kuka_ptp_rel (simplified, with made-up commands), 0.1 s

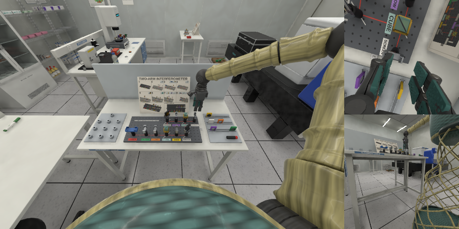R joints 129 38 34 106 -65 -56 -38, 731 -262 1009, 0 0 -100, 99 -12 0, 41. Torso joints 707. Base. Camera 132 -11 1558, 70 -8 -71, -12 -99 0

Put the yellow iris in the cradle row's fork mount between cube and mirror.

PTP_REL {A1 -0.22, A2 1.62, A3 -0.56, A4 -1.06, A5 -0.42, A6 -0.44, A7 -2.12}
